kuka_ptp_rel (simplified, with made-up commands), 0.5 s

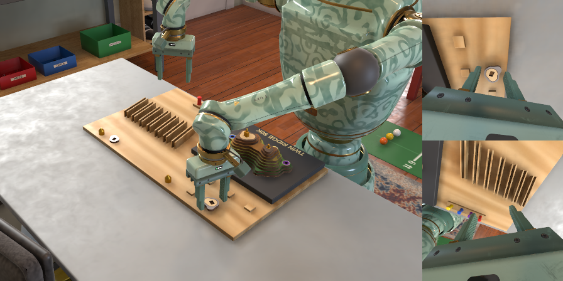R joints 104 59 -89 119 -126 111 -21, 460 -263 142, 0 0 -100, 70 -72 0, 71. L joints 110 12 -125 63 133 -75 147, 626 127 36, 0 1 -100, 99 -14 0, 50. Torso joints 220. Base. Camera 1154 757 755, -53 -64 -56, -78 62 3

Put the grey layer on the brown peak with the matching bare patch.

L: PTP_REL {A1 -0.65, A2 -0.20, A3 0.18, A4 -0.87, A5 0.19, A6 -0.23, A7 -0.48}
L: GRIP(24.0)
